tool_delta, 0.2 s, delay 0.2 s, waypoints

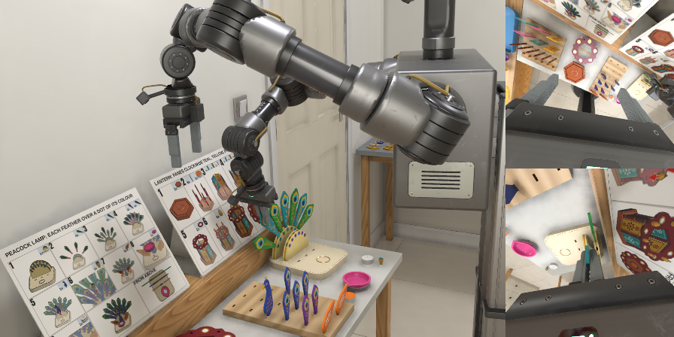R -3 641 1558, 20 94 27, -81 0 59, 4. L -169 326 1201, 0 100 0, 27 0 96, 110. Base. Camera 1571, -2 29 96, 100 6 0

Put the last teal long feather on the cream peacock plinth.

R500500500500500500496 L500500500 B501500500
